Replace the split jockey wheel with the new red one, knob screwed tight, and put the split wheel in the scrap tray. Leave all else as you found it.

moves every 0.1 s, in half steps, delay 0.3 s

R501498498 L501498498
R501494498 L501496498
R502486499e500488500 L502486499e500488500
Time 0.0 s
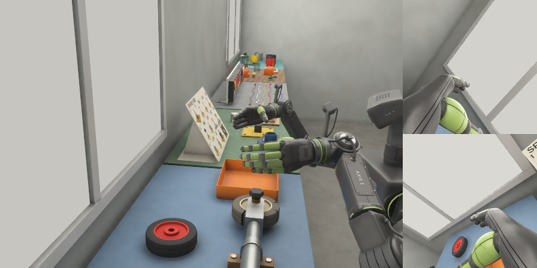C518 R545595599475511404403503526096t515488623i521606624m504606625r487607622l472604602e624651657 L532578471409516538541518589096t515512623i521394624m504394625r487393622l472396602e594616413

R500474500e500476500 L500474500e500474500
R500462500e500464500 L499464498e500464500
R501454498e500456500 L501456498e498458501
R501446498e499448502 L501446498e497452503
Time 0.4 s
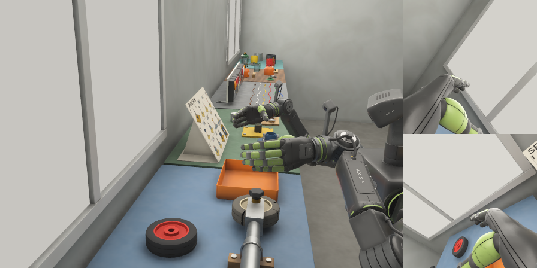C518 R545592599475510404403504526096t515488623i521606624m504606625r487607622l472604602e624648657 L532575471409516538541518589096t515512623i521394624m504394625r487393622l472396602e594613413

R501450498e499452502 L502450499e499454502
R502460499e500462500 L502460499e500462500
R500462500e500464500 L501462498e500464500
R499462498e500462500 L501462498e500464500
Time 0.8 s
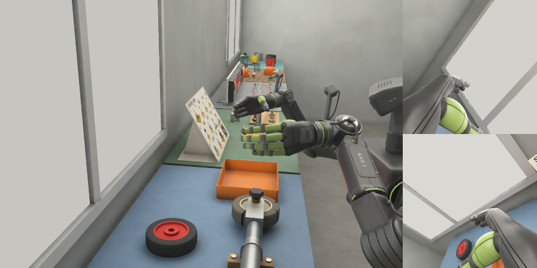C518 R545582599475511404403503526096t515488623i521606624m504606625r487607622l472604602e624637658 L532564471409516538541518589096t515512623i521394624m504394625r487393622l472396602e593604414

R501462498e500464500 L501464498e500464500
R501460498e500462500 L502460499e500462500
R502460499e500462500 L502460499e500462500
R502462499e500464500 L502464499e500464500
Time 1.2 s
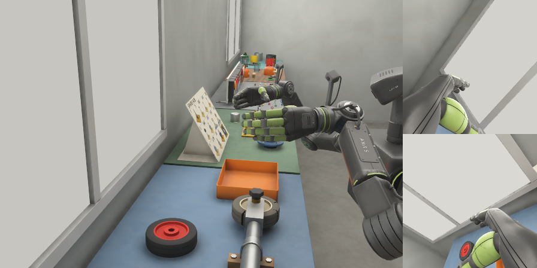C518 R545573599475511404403504526096t515488623i521606624m504606625r487607622l472604602e624629658 L532556471409517538541518589096t515512623i521394624m504394625r487393622l472396602e593596413

R502462499e500464500 L501464498e500464500
R501460498e500462500 L501460498e500462500
R501460498e500464500 L501460498e500462500
R501462498e500464500 L502462499e500464500
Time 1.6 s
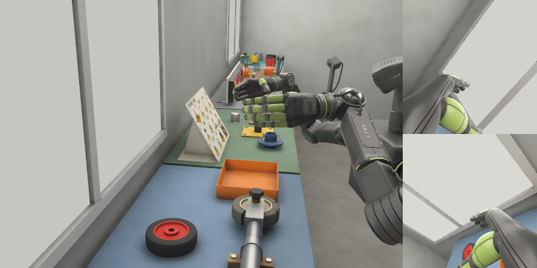C518 R545565599475511404403504526096t515488623i521606624m504606625r487607622l472604602e624621658 L532547471409517538541518589096t515512623i521394624m504394625r487393622l472396602e593588414

R502462499e500466500 L502464499e500464500
R502464499e502466499 L503464497e500464500
R504466499e501468498 L503466497e501464498
R503472497e503474497 L501474498e503468495
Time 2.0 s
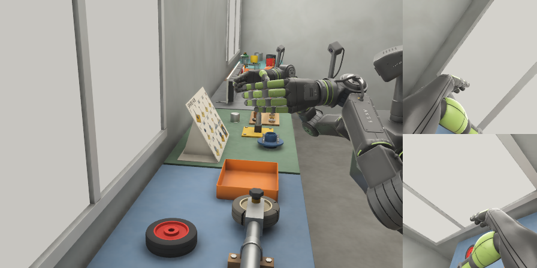C518 R545558599475511404403504526096t515488623i521606624m504606625r487607622l472604602e624613658 L532540471409517538541518589096t515512623i521394624m504394625r487393622l472396602e593579414

R503482497 L502484499e503482495
hold
L504498499
hold
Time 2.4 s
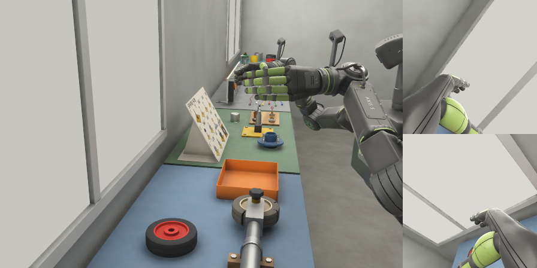C518 R545552599475511404403503526096t515488623i521606624m504606625r487607622l472604602e625607657 L532535471409516538541518589096t515512623i521394624m504394625r487393622l472396602e594573413

hold
hold
B499504497
B497515490
B494530480
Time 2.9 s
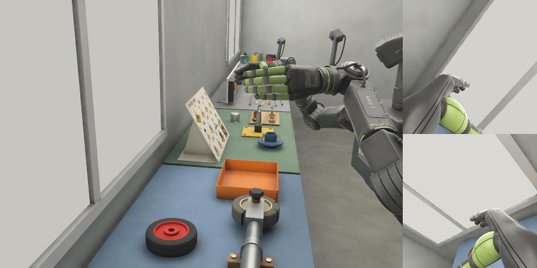C518 R545552599475510404403504526096t515488623i521606624m504606625r487607622l472604602e624607657 L532535471409517538541518589096t515512623i521394624m504394625r487393622l472396602e594573413

B492543471
B491551466
B490552465
B491547469
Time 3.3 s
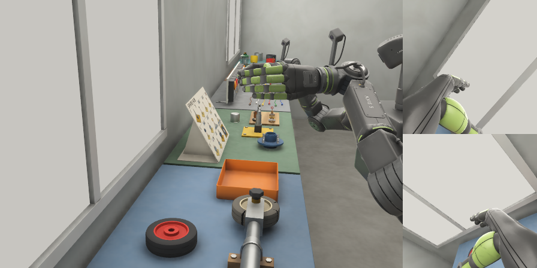C518 R551553594470510405405504531096t515488623i521606624m504606625r487607622l472604602e634607647 L531535468411517543546518587096t515512623i521394624m504394625r487393622l472396602e591574404

B493536476
R498504515 B496521485
hold
hold
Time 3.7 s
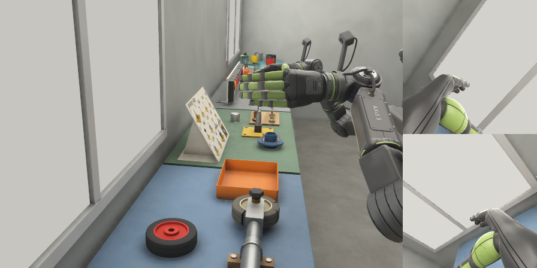C518 R562552579460511409409503540096t515488623i521606624m504606625r487607622l472604602e648607628 L529535455416516552554517582096t515512623i521394624m504394625r487393622l472396602e582573391

hold
hold
hold
hold
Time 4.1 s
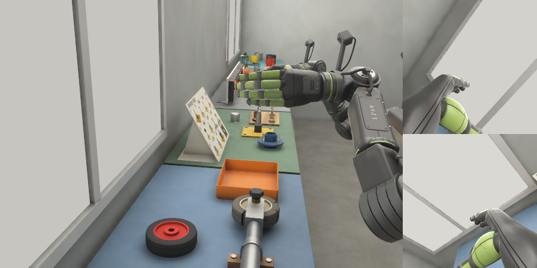C518 R562553583460510409409504541096t515488623i521606624m504606625r487607622l472604602e649608627 L529535459416517552555518582096t515512623i521394624m504394625r487393622l472396602e580573391

hold
hold
hold
hold
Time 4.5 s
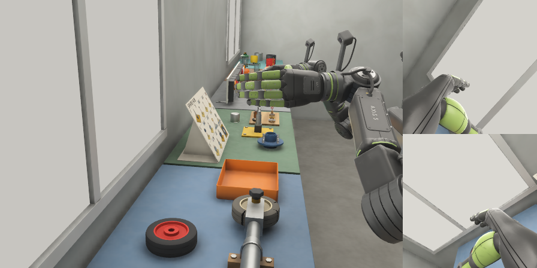C518 R562552581460511409409503541096t515488623i521606624m504606625r487607622l472604602e649607627 L529535457416516552554518582096t515512623i521394624m504394625r487393622l472396602e581573390

hold
Li501500500r500505501
Lm501500500r500528499l501515506
Li502500500m502500500r501560478l505546502
Lr502559452l507563478
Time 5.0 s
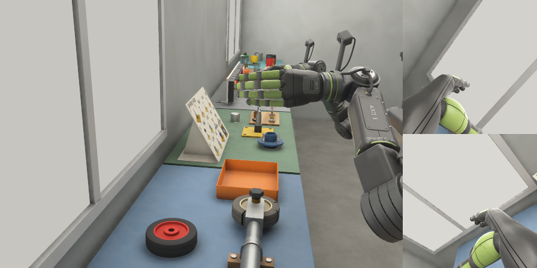C518 R562552582460511409409504541096t515488623i521606624m504606625r487607622l472604602e649607627 L529535458416517552555518582096t515512623i521394624m504394625r487394622l472396602e581573390

Lr504535447l506548454
Ll504520457
Lr500500488l500501478
Lr500500497l501500496
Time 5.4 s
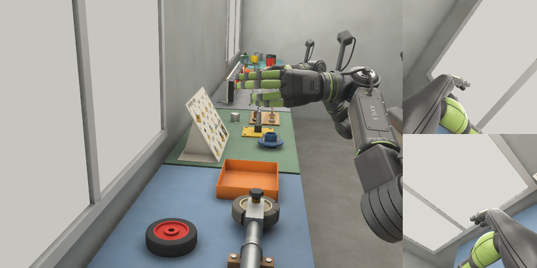C518 R562552582460510409409504541096t515488623i521606624m504606625r487607622l472604602e649607627 L529535458416517552555518582096t515512623i523395624m506394625r490458588l477453595e581573390

Ll501500498
Ri501500500r500495501 Ll501500498
Rm501500500r500472499l501485506 Ll500500499
Ri502500500m502500500r501440477l505454502 Ll500499499
Rr502441452l507437478
